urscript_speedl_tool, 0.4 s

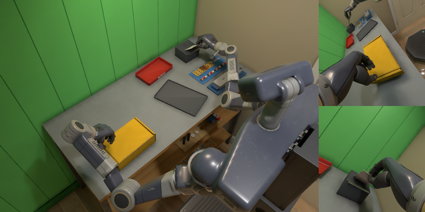R 233 999 1307, -46 71 54, -46 -71 54, 0, tips 16 42 123, 21 53 125, 4 53 124, -12 49 121, -28 52 109. L -241 1014 616, -1 100 -1, -64 -2 -77, 20, tips 14 -30 124, 21 -64 125, 4 -64 125, -13 -65 121, -28 -67 110. Base. Camera 1147, -1 77 64, 100 1 0

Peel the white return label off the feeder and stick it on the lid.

speedl(in_tool([0.146, 0.023, -0.116, 0.00, 0.23, -0.23]), a=5) # right
rq_move(255) # right
set_thumb([-0.003, 0.003, 0.000]) # right
set_index([0.000, 0.000, 0.000]) # right
set_middle([0.000, 0.000, 0.000]) # right
set_ring([0.000, 0.000, 0.000]) # right
set_little([0.000, 0.000, 0.000]) # right
speedl(in_tool([-0.001, 0.000, 0.001, 0.00, 0.00, 0.00]), a=5) # left
rq_move(203) # left
set_thumb([0.000, 0.000, 0.000]) # left
set_index([0.000, 0.000, 0.000]) # left
set_middle([0.000, 0.000, 0.000]) # left
set_ring([0.000, 0.000, 0.000]) # left
set_little([0.000, 0.000, 0.000]) # left
set_base([0.000, 0.000, 0.000])
